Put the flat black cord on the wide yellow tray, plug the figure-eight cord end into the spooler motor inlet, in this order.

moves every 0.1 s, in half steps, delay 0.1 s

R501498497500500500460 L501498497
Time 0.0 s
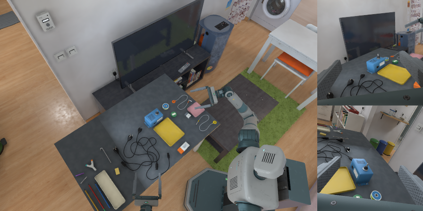C559 R572814452404525488482476595128e697851433 L491805314502507600600497498128e546859221

R488504496497504497460
R465512494493512492460
R436524491487520484468
R410534490480530478500
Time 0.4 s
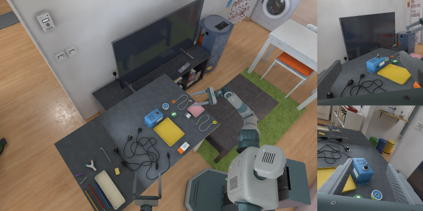C559 R568816452404527491485480597056e696849435 L491805314502507600600497498128e546858221

R394542488476534473500
R387546487476538471500
R387546487476538471500
R389546486476540471500
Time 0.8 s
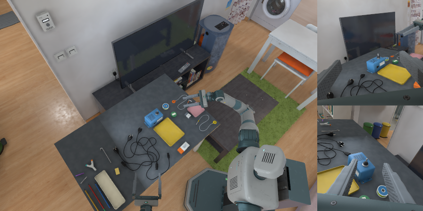C559 R553822451408539502498492600056e689843444 L491805314502507600600497498128e546858221

R397542485477538475500
R412536485480534478500e384420570
R425532485484530481500
R435528483484526483500
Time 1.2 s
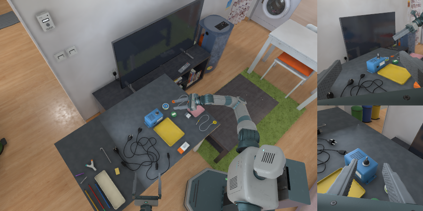C559 R536830449416553514519504598056e667830459 L491805314502507600600497498128e546858221

R439530481484528483500e384476522 L504498499
R440528479485532484500e368508503
R438530473488536485500
R432532465487540484500
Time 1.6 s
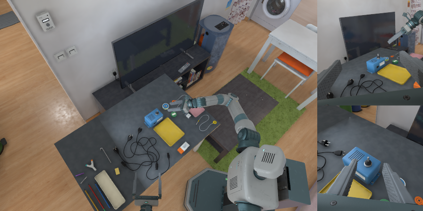C559 R527835446424561522535509593056e649830461 L491805314502507600600497498128e546859221

R427534456487544484500
R423536447486546482500e308548434
R423536442486548482500e318518437
R425538441486550482500e331490442
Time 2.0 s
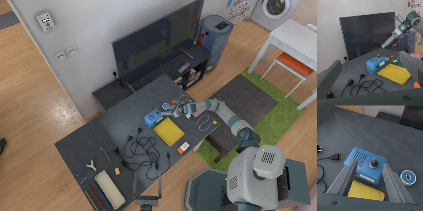C559 R515841440437570533556512582056e621838453 L491805314502507600600497498128e546859221

R426538443486550482500e343472446
R425542446487550484500e353464444
R422546449490552485500e361456441
R419550453493552488500e365450437
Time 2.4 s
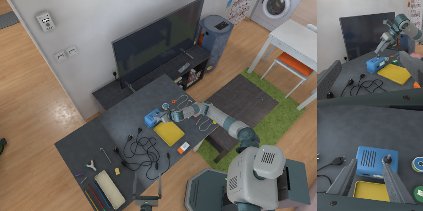C559 R505847433451577541574512566056e603835447 L491805314502507600600497498128e546858221

R416554456498554490500e369442431
R413558459501554491500e371436424
R412562462501554491500e374430415
R411564464501554491500e375426401
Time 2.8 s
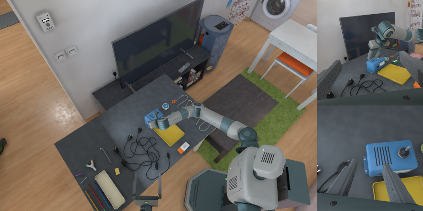C559 R491856427470580551591507542056e583827438 L491805314502507600600497498128e546859221

R413562466502552493500e380430386
R418558468502548493500e389434376
R423554468500546496500e396440363
R432548471500540496500e408448356
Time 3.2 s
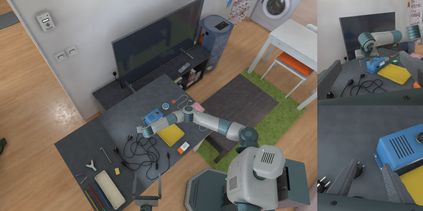C559 R478866422489581558599502516056e564816422 L491805313502507600600497498128e546858221

R443540475499534496500e420456353
R460526481499524498500e447472383
Re469482426
hold
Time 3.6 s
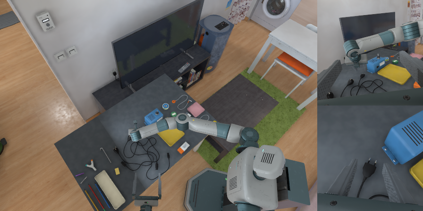C559 R469872418503581559600499497056e550808399 L491805313502507600600497498128e546859221

hold
hold
hold
R507512508498498501496
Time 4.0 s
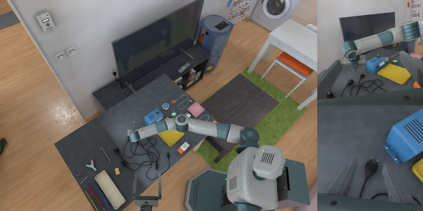C559 R468873418502581559600500496056e549807399 L491805313502507600600497498128e546859221

R510524515
R516540524
R517550528498496501500 L503498501
R515554522
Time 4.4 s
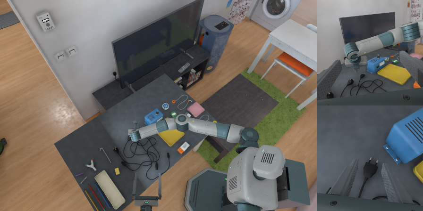C559 R469877420502581558600500497052e550809401 L491805313502507600600497498128e546859221

R510550515
R507536506
hold
hold
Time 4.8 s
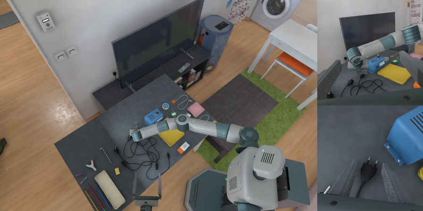C559 R471884423501582558600500498052e552813402 L491805313502507600600497498128e546859221

hold
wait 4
R504496500
hold
hold
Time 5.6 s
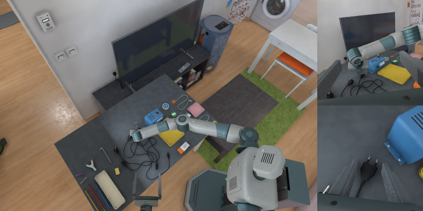C559 R471885423501582558600500499052e552814402 L491805313502507600600497498128e546859221

R504496500
hold
hold
hold
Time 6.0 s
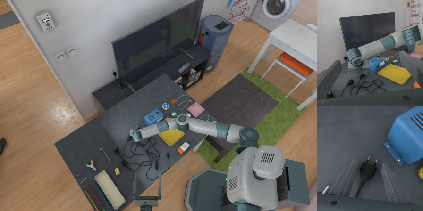C559 R471884423501582558600500498052e552814403 L491805313502507600600497498128e546859221

hold
R503504501
R503508501
R504512500
R504514499
R504514500
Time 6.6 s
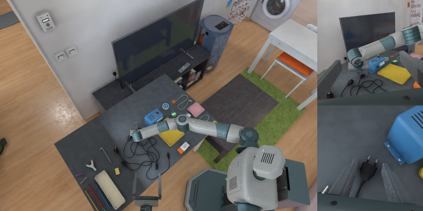C559 R471886423501582558600500499052e552814402 L491805313502507600600497498128e546859221

R503514501
R503498501
hold
hold
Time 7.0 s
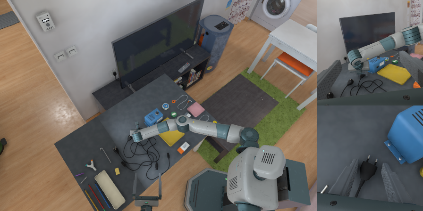C559 R471886423501581558600500499052e552815401 L491805313502507600600497498128e546859221

hold
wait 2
R503498501500500500460
R503496501500500500460
R503496501500500500460
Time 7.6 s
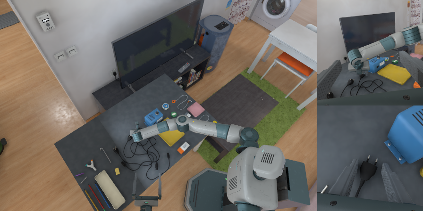C559 R471886423501582558600500499052e552815402 L491805313502507600600497498128e546859221

hold
R504496499500500500490
R504496499500500500490
R504496500500500500490
hold
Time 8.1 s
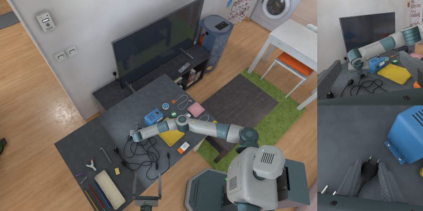C559 R471886423501582558600500499037e552814402 L491805313502507600600497498128e546859221

hold
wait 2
R502474499501494502500
R500448500501486502500
R498414501501476502500
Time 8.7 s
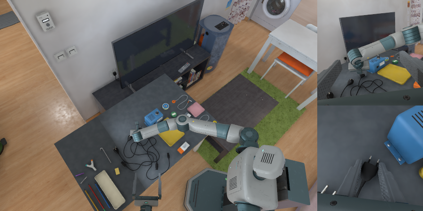C559 R471883423499581558600500501037e553813405 L491805313502507600600497498128e546859221

R496392500500468500500
R488372498500464500500
R481360497502460499500
R473352496502458499500
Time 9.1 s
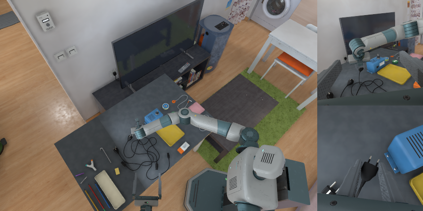C559 R469869423490581558599501516037e555808413 L491805313502507600600497498128e546859221

R468346495502456499500
R465344494500454500500
R464342495501454502500
R465342492501454502500
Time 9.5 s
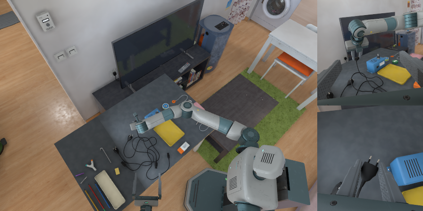C559 R464846422477581554592500538037e557796420 L491805313502507600600497498128e546859221

R465342492503454501500
R464342491503452501500
R464342491503452501500
R465342492501452502500
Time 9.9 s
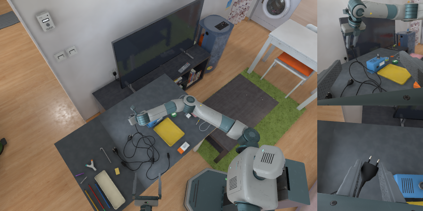C559 R458823421465580548580500560037e559783423 L491805313502507600600497498128e546859221

R468340491501454502500
R475340491501454502500
R480338488501454504500
R489338489506464509500
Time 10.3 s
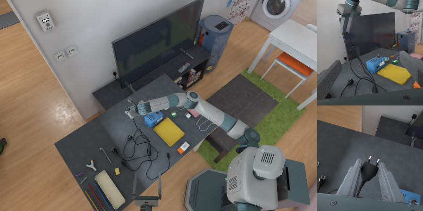C559 R453799419454580538564500577037e560771424 L491805313502507600600497498128e546859221

R499336492510476515500
R508336493513488523500
R517334493517496526500
R523336493516500528500
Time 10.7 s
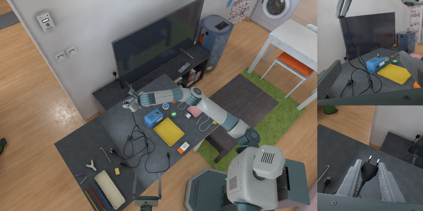C559 R452775418443574535553500585037e563760424 L491805313502507600600497498128e546859221

R529336493516500528500
R531336492516500528500
R532336494517500528500
R534334493517500528500
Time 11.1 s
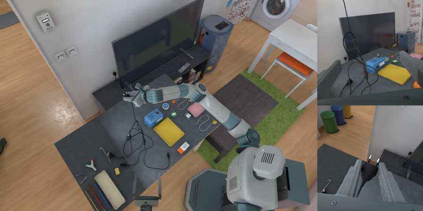C559 R457748417432560542553500585037e568748424 L491805313502507600600497498128e546859221

R534336493517500528500
R535334490516500528500
R535336490516500528500
R535334490516500528500
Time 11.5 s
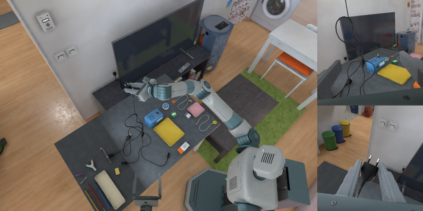C559 R461726416425548546553500585037e571740423 L491805313502507600600497498128e546859221

R535336490518500529500
R535338490517500528500
R533344491517500528500
R529366493513500523500
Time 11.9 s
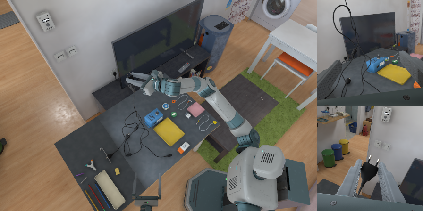C559 R466699414419531550552500585037e576729420 L491805313502507600600497498128e546859221

R524394495510500520500
R518432497
hold
hold
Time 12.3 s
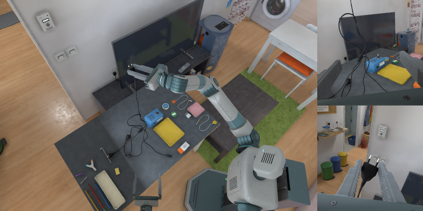C559 R469686413417522551552500585037e578724417 L491805313502507600600497498128e546859221

hold
hold
hold
hold
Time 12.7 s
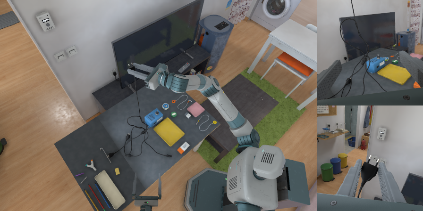C559 R469685413417522551552500585037e578724417 L491805313502507600600497498128e546859221

hold
hold
hold
hold
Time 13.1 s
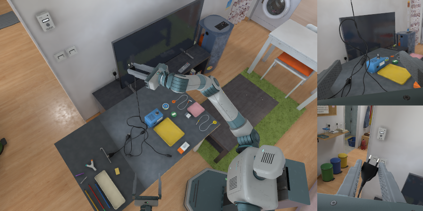C559 R469685413417522551552500585037e578724417 L491805313502507600600497498128e546859221

hold
hold
hold
hold
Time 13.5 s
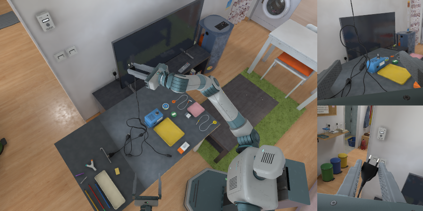C559 R469685413417522551552500585037e578724417 L491805313502507600600497498128e546859221

hold
hold
hold
hold
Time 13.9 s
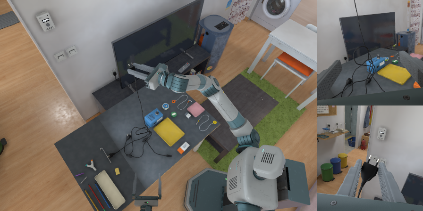C559 R469685413417522551552500585037e578724417 L491805313502507600600497498128e546859221

hold
hold
hold
hold
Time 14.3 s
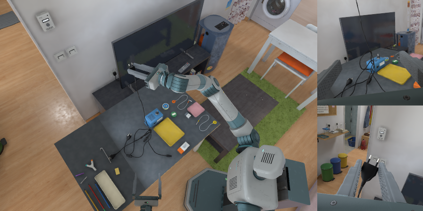C559 R469685413417522551552500585037e578724417 L491805313502507600600497498128e546859221

hold
hold
hold
hold
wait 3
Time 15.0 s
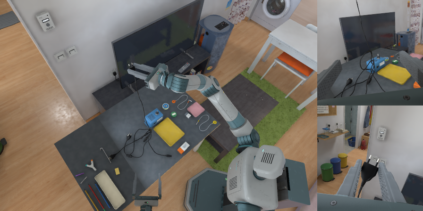C559 R469685413417522551552500585037e578724417 L491805313502507600600497498128e546859221

hold
hold
R502494499
R500480500503500503500
R497464497504500505500
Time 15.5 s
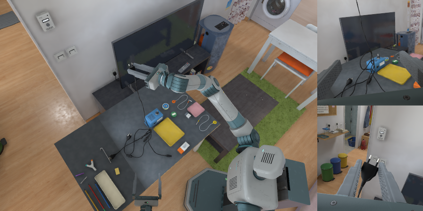C559 R469685413417522551552500585037e578724417 L491805313502507600600497498128e546859221

R496452495505500507500
R496444495506500509500
R496442495506500510500
R494440496506502510500
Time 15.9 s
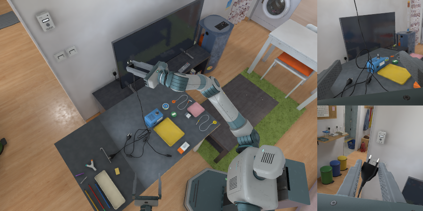C559 R467679413416518552552500585037e578721413 L491805313502507600600497498128e546859221

R494440496506500510500
R494440496504500509500
R495440493504500509500
R496440495504500509500
